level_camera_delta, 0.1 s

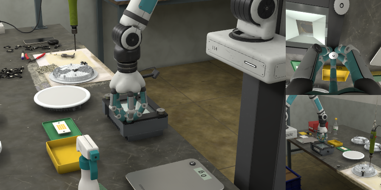R -46 629 1316, 0 100 0, -40 0 -92, 21, tips 0 -18 146, 18 -5 146, 11 15 146, -11 15 146, -17 -6 146. Camera 716, 0 39 92, 100 0 0

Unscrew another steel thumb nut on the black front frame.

R500499500500448500485t500506497i488502494m493490493r508490493l510509494
